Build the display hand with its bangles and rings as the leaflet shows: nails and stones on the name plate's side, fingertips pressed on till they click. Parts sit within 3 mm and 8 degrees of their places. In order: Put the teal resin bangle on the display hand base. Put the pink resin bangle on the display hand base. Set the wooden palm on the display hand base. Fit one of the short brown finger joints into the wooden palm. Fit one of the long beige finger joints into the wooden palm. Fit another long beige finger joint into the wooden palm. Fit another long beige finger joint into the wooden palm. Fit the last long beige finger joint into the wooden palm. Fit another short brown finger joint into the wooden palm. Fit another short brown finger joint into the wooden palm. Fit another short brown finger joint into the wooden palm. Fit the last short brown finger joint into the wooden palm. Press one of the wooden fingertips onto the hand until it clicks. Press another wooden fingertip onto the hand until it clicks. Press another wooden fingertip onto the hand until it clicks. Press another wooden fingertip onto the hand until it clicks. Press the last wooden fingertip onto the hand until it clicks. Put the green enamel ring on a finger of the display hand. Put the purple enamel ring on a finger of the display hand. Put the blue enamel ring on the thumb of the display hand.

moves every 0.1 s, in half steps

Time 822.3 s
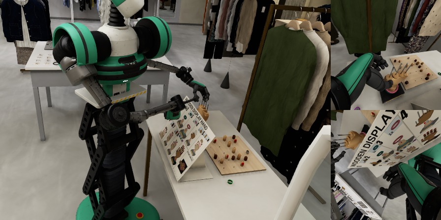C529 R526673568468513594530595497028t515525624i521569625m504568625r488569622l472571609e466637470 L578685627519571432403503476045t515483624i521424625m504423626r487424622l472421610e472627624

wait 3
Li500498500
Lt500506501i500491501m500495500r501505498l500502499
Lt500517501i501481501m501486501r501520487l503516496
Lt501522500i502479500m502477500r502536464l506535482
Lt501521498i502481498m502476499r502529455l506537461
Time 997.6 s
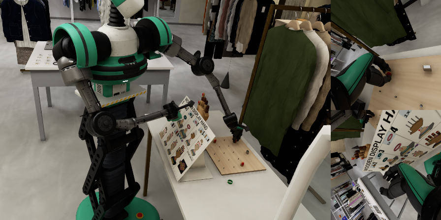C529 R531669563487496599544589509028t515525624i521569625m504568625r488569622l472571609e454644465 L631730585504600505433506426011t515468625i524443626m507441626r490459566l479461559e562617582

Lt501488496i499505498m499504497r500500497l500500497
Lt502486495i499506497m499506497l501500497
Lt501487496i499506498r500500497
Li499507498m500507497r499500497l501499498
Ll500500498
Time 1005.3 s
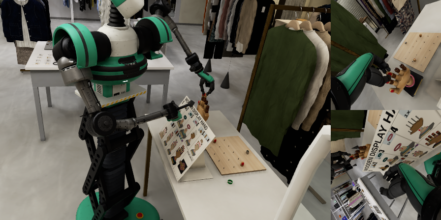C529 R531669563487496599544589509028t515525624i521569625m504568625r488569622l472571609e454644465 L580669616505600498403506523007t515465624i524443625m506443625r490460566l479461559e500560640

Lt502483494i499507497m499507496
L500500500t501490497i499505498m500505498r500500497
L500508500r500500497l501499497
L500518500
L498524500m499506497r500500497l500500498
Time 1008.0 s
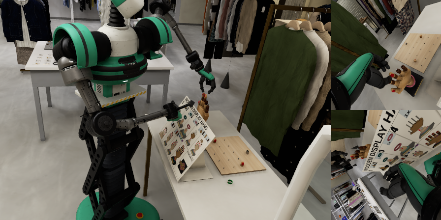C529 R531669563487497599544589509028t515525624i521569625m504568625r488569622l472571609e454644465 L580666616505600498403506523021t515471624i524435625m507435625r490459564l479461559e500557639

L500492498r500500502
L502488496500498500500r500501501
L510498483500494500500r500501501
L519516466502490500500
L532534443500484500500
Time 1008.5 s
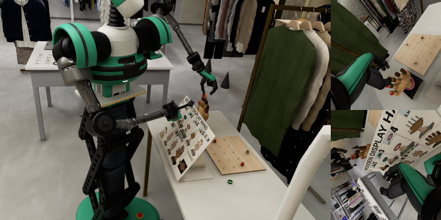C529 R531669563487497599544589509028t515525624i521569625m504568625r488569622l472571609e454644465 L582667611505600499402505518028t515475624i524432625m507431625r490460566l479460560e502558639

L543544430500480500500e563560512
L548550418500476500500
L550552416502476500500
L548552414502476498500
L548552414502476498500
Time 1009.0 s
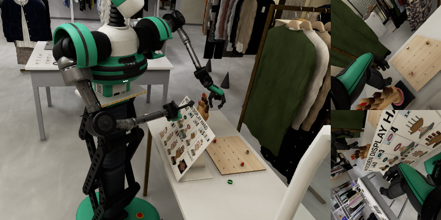C529 R531669563487497599544589509028t515525624i521569625m504568625r488569622l472571609e454644465 L594680591505600500400505498028t515475624i524432625m507431625r490460566l479460560e522575639

L548552414502476498500
L548552414502476500500
L550550414500476500500
L550550414500476498500
L548550416502474498500
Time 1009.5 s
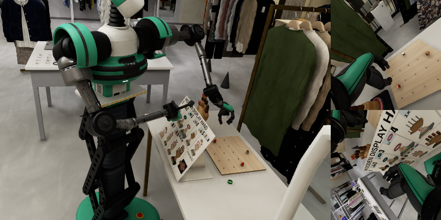C529 R531669563487497599544589509028t515525624i521569625m504568625r488569622l472571609e454644465 L605694570505600501403505477028t515475624i524432625m507431625r490460566l479460560e549588622

L548550416502474498500
L548550414500476498500
L550550414500476498500
L548550414500476500500e544544380
L548548416502476498500e530548376
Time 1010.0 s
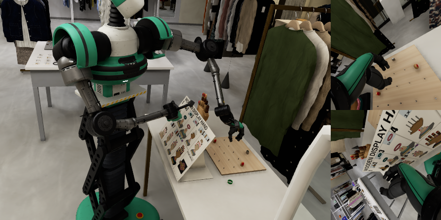C529 R531669563487497599544589509028t515525624i521569625m504568625r488569622l472571609e454644465 L617707548505600503410505456028t515475624i524432625m507431625r490460566l479460560e565599594

L548548416500476498500e516552373
L546548420500478498500
L539544431500482498500
L527540450500486498500
L515532473
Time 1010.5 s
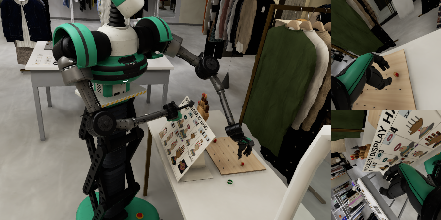C529 R531669563487496599544589509028t515525624i521569625m504568625r488569622l472571609e454644466 L626719532505600504419506442028t515475624i524432625m507431625r490460566l479460560e565613565

L507524491
L502512500
L500504502500500500500
hold
hold
hold
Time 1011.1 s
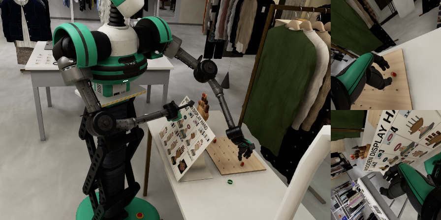C529 R531669563487496599544589509028t515525624i521569625m504568625r488569622l472571609e454644466 L626721531505600504419506441028t515475624i524432625m507431625r490460566l479460560e562616561

L504514500
L508530501
L506538499500502500500
L504532498
L500524500
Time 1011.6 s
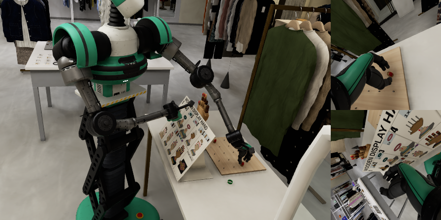C529 R531669563487496599544589509028t515525624i521569625m504568625r488569622l472571609e454644466 L627728531504600504419506442028t515475624i524432625m507431625r490460566l479460560e557623555

L498518500500500498500
L500508500
hold
hold
Lt500499500i500502500m500502500
Lt500496500i500504500m500504500
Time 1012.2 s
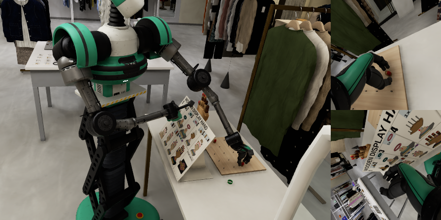C529 R531669563487496599544589509028t515525624i521569625m504568625r488569622l472571609e454644466 L627730531505600504419506442027t515475624i524433625m506432625r490460566l479460560e555625553

Li500504500
Li499505500m500504500
Lt500497500i499504500m500504500
Li500505500m500504500
Lt500497500i500505500m500504500
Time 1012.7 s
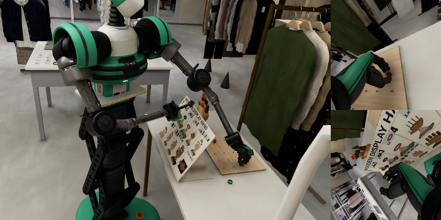C529 R531669563487496599544589509028t515525624i521569625m504568625r488569622l472571609e454644466 L627730531505600504419506442015t515470624i524440625m506439625r490460566l479460560e555625553

Lt500497500i500505500m500504500
Lt500497500m500504500
Lt500497500m500504500
Lt500498500m500501500
Lt500493498i499504499m499502499r500499498l500500498
Lt501487496i499506498m499505497r500500497
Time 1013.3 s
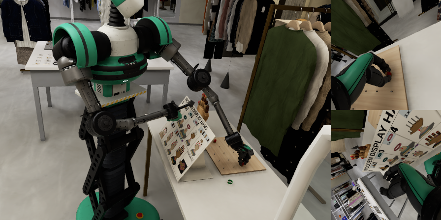C529 R531669563487496599544589509028t515525624i521569625m504568625r488569622l472571609e454644466 L627730531505600504419506442009t515467624i524444625m506442625r490460565l479460559e555625553

Ll501500497
Lt501487496i499507498m500507497r500500497
Lt500493498i499504499m500506498r500500497l501500498
Lr500500497l500500498
Lt500492498r500500497l500500498
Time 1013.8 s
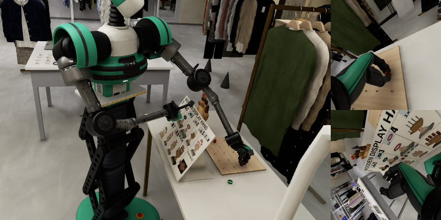C529 R531669563487496599544589509028t515525624i521569625m504568625r488569622l472571609e454644466 L627730531505600504419506442007t515466624i524446625m506442625r491460561l479460555e555625553

Ll500500498
Lr499499497l500499498
L500496500
L500488500
L497478510500504500500r500499499l500499498
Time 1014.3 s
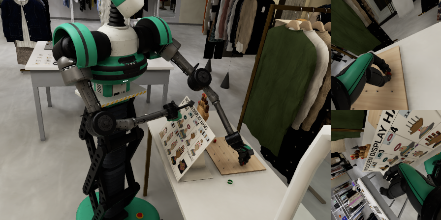C529 R531669563487496599544589509028t515525624i521569625m504568625r488569622l472571609e454644466 L627729531505600504419507442007t515466624i523446625m506442625r490459557l479459553e556624554

L488472525500512500500
L476462546500522502500e551430597
L462454563502530502500t500489497i499505498m500507497r500499499e541418616
L453446574500536502500t501488496e526418629
L449442575500538502500t501487496r500498499e505424635
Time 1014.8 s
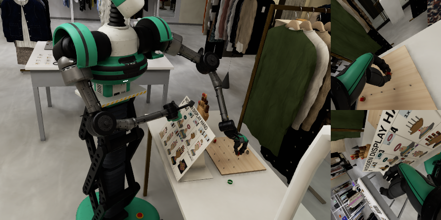C529 R531669563487496599544589509028t515525624i521569625m504568625r488569622l472571609e454644466 L621719542506600503409507459006t515466624i524446625m506442625r490458556l478458551e566608578

L450440578500538504500m500508496e487430633
L451442576500540504500e470442630
L451442576500540502500e452448630
L451440576500540502500
L452440578500540502500
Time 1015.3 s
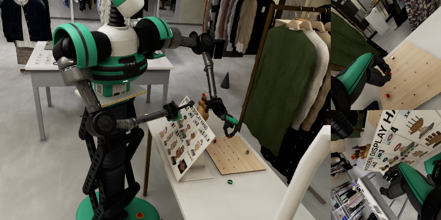C529 R531669563487496599544589509028t515525624i521569625m504568625r488569622l472571609e454644465 L610703561506600501401506492006t515465624i524446625m507442625r490457556l478458551e558593610

L452438578500540502500
L453440576500540502500
L455440576500540502500
L454440578500540502500
L454438578500540500500
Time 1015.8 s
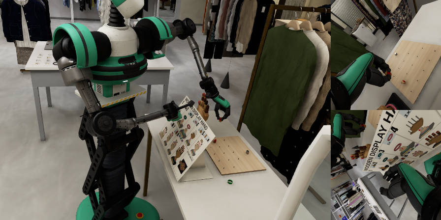C529 R531669563487496599544589509028t515525624i521569625m504568625r488569622l472571609e454644465 L599688580505600499403505525006t515465624i524446625m507442625r490457556l478458551e535581634

L454438578500540500500
L454438578500540502500
L454438578498540502500
L457438576498540502500
L459444572500536502500
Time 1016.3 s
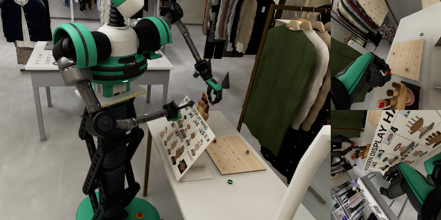C529 R531669563487496599544589509028t515525624i521569625m504568625r488569622l472571609e454644465 L588672599505600497418506556006t515465624i524446625m507442625r490457556l478458551e516563638

L464456565500532502500
L473478548500524502500
L485502527500514502500
L495512510t500490497i499504499
Lt500492497i499502499m499506497
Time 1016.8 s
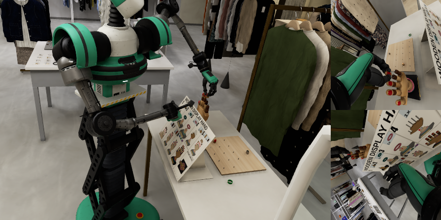C529 R531669563487496599544589509028t515525624i521569625m504568625r488569622l472571609e454644465 L582668608504600496429505570006t515466624i524446625m507442625r490457556l478458551e511558638

hold
L500500500
hold
hold
hold
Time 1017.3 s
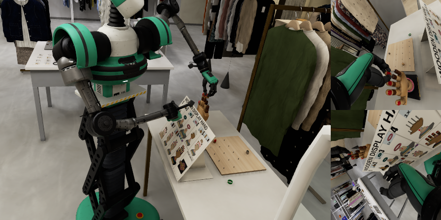C529 R531669563487496599544589509028t515525624i521569625m504568625r488569622l472571609e454644465 L582668609503600496428505570007t515466624i523446625m506442625r490457556l478458551e512558638

L502504502500496502500
L502508502499490506500
L500508502499490506500
L500506500500492504500
hold
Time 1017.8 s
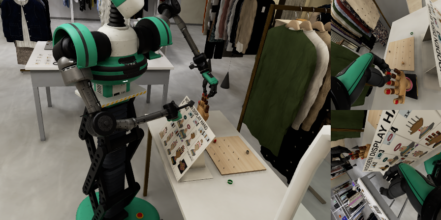C529 R531669563487496599544589509028t515525624i521569625m504568625r488569622l472571609e454644465 L582670609500600496424503565007t515466624i523446625m506442625r490457556l478458551e513558638

L500504500
L500506500
L500510500
L500512498
L500514500
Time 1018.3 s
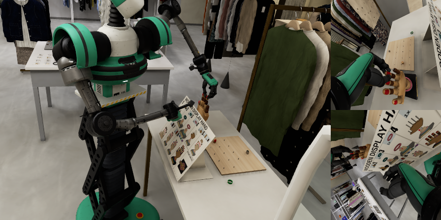C529 R531669563487496599544589509028t515525624i521569625m504568625r488569622l472571609e454644465 L582672609500600496424503565007t515466624i523446625m506443625r490457556l478458551e514560638

L500512500t500490497i499504499m500507497
Lt500489497
Lt500487496i499505498m500508496
hold
hold
